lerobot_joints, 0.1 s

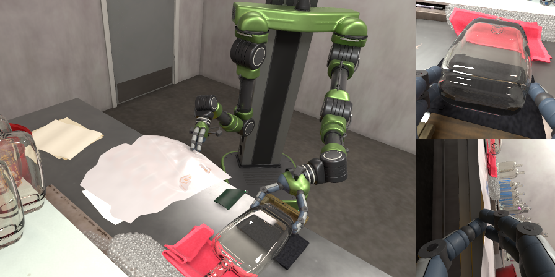R joints 51 -11 144 26 -91 -26, 447 -467 760, 97 -26 -3, 3 -1 100, 0, tips 0 -8 146, 12 1 147, -12 4 147. L joints -26 67 28 69 -61 28, 819 -286 805, 69 -63 -35, -67 -74 0, 103, tips 0 60 146, 12 -59 147, -12 -60 146. Torso joints 268. Camera 1350 -570 1403, -83 13 -55, 11 99 7
{"right_j1.pos": 51.0, "right_j2.pos": -11.1, "right_j3.pos": 144.0, "right_j4.pos": 26.0, "right_j5.pos": -90.6, "right_j6.pos": -25.7, "right_grip.pos": 0, "right_thumb_x.pos": 0.0, "right_thumb_y.pos": -7.7, "right_thumb_z.pos": 145.6, "right_index_x.pos": 11.5, "right_index_y.pos": 1.0, "right_index_z.pos": 146.7, "right_middle_x.pos": -11.5, "right_middle_y.pos": 4.4, "right_middle_z.pos": 146.6, "left_j1.pos": -26.4, "left_j2.pos": 66.8, "left_j3.pos": 27.5, "left_j4.pos": 69.5, "left_j5.pos": -60.7, "left_j6.pos": 28.0, "left_grip.pos": 82, "left_thumb_x.pos": 0.0, "left_thumb_y.pos": 60.4, "left_thumb_z.pos": 145.6, "left_index_x.pos": 11.5, "left_index_y.pos": -59.0, "left_index_z.pos": 146.9, "left_middle_x.pos": -11.5, "left_middle_y.pos": -60.3, "left_middle_z.pos": 146.4, "t1.pos": 267.9}

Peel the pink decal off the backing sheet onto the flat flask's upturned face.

{"right_j1.pos": 51.0, "right_j2.pos": -11.1, "right_j3.pos": 144.0, "right_j4.pos": 25.9, "right_j5.pos": -90.6, "right_j6.pos": -25.6, "right_grip.pos": 0, "right_thumb_x.pos": 0.0, "right_thumb_y.pos": -9.7, "right_thumb_z.pos": 143.6, "right_index_x.pos": 11.5, "right_index_y.pos": 6.0, "right_index_z.pos": 145.7, "right_middle_x.pos": -11.5, "right_middle_y.pos": 7.4, "right_middle_z.pos": 145.6, "left_j1.pos": -26.4, "left_j2.pos": 66.8, "left_j3.pos": 27.5, "left_j4.pos": 69.5, "left_j5.pos": -60.6, "left_j6.pos": 28.0, "left_grip.pos": 70, "left_thumb_x.pos": 0.0, "left_thumb_y.pos": 51.0, "left_thumb_z.pos": 146.8, "left_index_x.pos": 11.5, "left_index_y.pos": -53.0, "left_index_z.pos": 148.5, "left_middle_x.pos": -11.5, "left_middle_y.pos": -52.8, "left_middle_z.pos": 147.2, "t1.pos": 267.8}
